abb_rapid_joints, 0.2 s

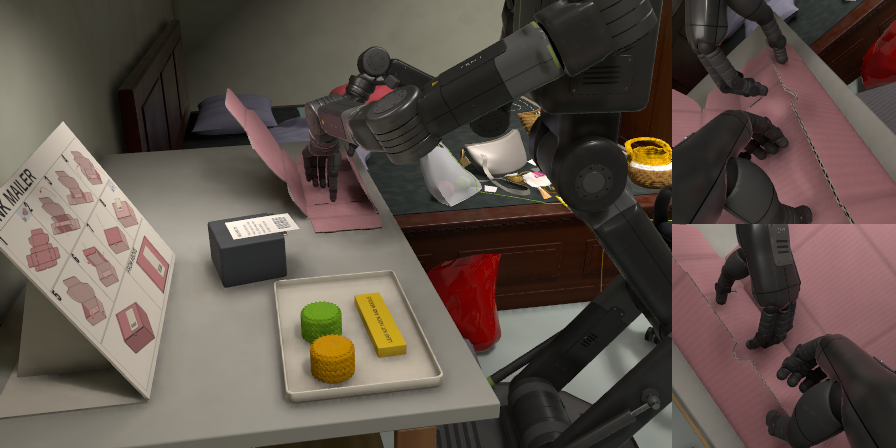R joints 6 27 8 111 46 -86 -26, 411 -304 859, -2 -1 -100, 84 54 -2, 35, tips 14 25 123, 21 75 125, 4 76 125, -13 76 121, -28 78 109. L joints 60 -2 -84 64 70 -47 -18, 436 -183 817, 1 -1 -100, -18 98 -1, 68, tips 16 -6 124, 21 -88 125, 4 -88 125, -12 -89 122, -27 -90 109. Torso joints 341. Base. Camera 354 1215 1333, 5 -92 -40, -100 -4 -3
T_ROB_R: MoveAbsJ [5.8,27.1,7.9,110.8,46.3,-85.6,-26.2], vmax, fine, tool0;
T_ROB_R: g_MoveTo 35.1;
T_ROB_R: Set_thumb [13.9,25.4,123.4];
T_ROB_R: Set_index [21.1,75.4,125.1];
T_ROB_R: Set_middle [4.1,75.6,124.9];
T_ROB_R: Set_ring [-12.6,75.7,121.4];
T_ROB_R: Set_little [-27.5,78.0,109.5];
T_ROB_L: MoveAbsJ [60.2,-2.0,-83.8,64.1,70.2,-46.7,-18.1], vmax, fine, tool0;
T_ROB_L: g_MoveTo 67.5;
T_ROB_L: Set_thumb [15.8,-5.5,124.3];
T_ROB_L: Set_index [21.1,-87.8,125.5];
T_ROB_L: Set_middle [4.4,-88.3,125.2];
T_ROB_L: Set_ring [-12.4,-88.7,121.6];
T_ROB_L: Set_little [-27.1,-90.1,108.9];
Set_torso [340.8];
Set_base [0.0,0.0,0.0];

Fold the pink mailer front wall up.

T_ROB_R: MoveAbsJ [-2.4,26.6,15.9,114.1,56.9,-79.3,-35.4], vmax, fine, tool0;
T_ROB_R: g_MoveTo 33.8;
T_ROB_R: Set_thumb [13.9,26.4,123.4];
T_ROB_R: Set_index [21.1,74.9,125.1];
T_ROB_R: Set_ring [-12.5,75.4,121.4];
T_ROB_R: Set_little [-27.6,78.1,109.5];
T_ROB_L: MoveAbsJ [59.3,-2.3,-84.1,62.9,70.7,-46.3,-19.6], vmax, fine, tool0;
T_ROB_L: g_MoveTo 69.0;
T_ROB_L: Set_thumb [14.3,-7.4,124.4];
T_ROB_L: Set_index [21.2,-87.6,125.5];
T_ROB_L: Set_middle [5.7,-95.1,126.5];
T_ROB_L: Set_ring [-12.4,-88.6,121.6];
T_ROB_L: Set_little [-27.1,-90.1,109.1];
